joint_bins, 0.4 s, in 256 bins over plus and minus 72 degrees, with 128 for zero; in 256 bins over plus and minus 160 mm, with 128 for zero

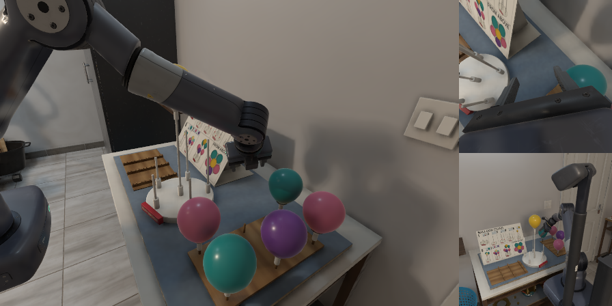R joints 23 54 61 44 59 -111, 680 -114 1027, 41 47 -78, 87 -44 20, 75. Torso joints 578. Base. Camera 321 -548 1340, 50 74 -45, 84 -54 5

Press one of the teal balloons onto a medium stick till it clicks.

130 122 133 120 100 148 255 128 128 128 128
